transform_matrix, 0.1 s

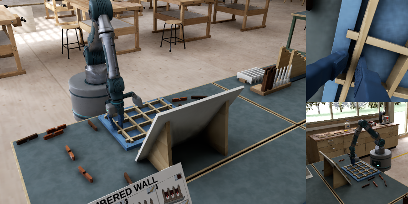R 419 -239 16, 1 2 -100, 39 92 2, 18. Base. Camera 1267 -1145 825, -50 72 -47, 82 57 0
matrix: -0.922 0.388 0.014 0.419 0.388 0.922 0.015 -0.239 -0.007 0.020 -1.000 0.016; gripper: 0.018
base: 0.000 0.000 0.000

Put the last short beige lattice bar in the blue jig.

matrix: -0.922 0.387 0.015 0.420 0.388 0.922 0.015 -0.237 -0.008 0.019 -1.000 0.018; gripper: 0.026
